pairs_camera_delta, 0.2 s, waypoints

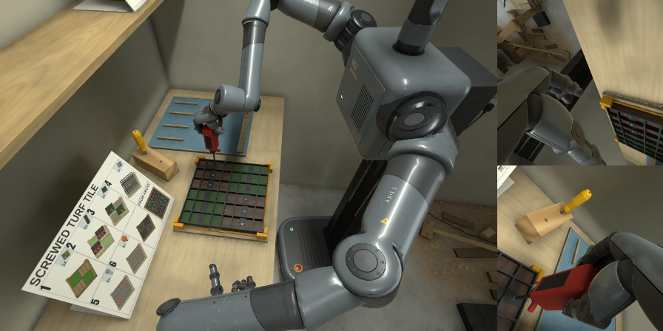R -142 -125 925, 10 42 90, -95 -24 22, 35, tips 18 20 123, 26 72 125, 6 72 124, -14 43 57. L -47 290 654, -1 -60 80, -77 -50 -39, 94, tips 17 8 123, 29 -101 125, 6 -103 125, -13 -40 67. Base. Camera 1726, 0 -63 -77

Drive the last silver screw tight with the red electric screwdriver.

R: position x=+0 y=+4 z=+5 rotation rx=+0.4 ry=-0.3 rz=+0.2 grip=-16 thumb thumb_x=+6 thumb_y=+48 thumb_z=-22 index index_x=-2 index_y=-25 index_z=-8 middle middle_x=+0 middle_y=-26 middle_z=-12 ring ring_x=+0 ring_y=-1 ring_z=+1 | L: position x=+0 y=+0 z=+1 rotation rx=+0.2 ry=+0.4 rz=+0.3 grip=+1 thumb thumb_x=+0 thumb_y=+0 thumb_z=+0 index index_x=+0 index_y=+0 index_z=+0 middle middle_x=+0 middle_y=+0 middle_z=+0 ring ring_x=+0 ring_y=+0 ring_z=+0 | base forward=+0 left=+0 turn_left=+0.0
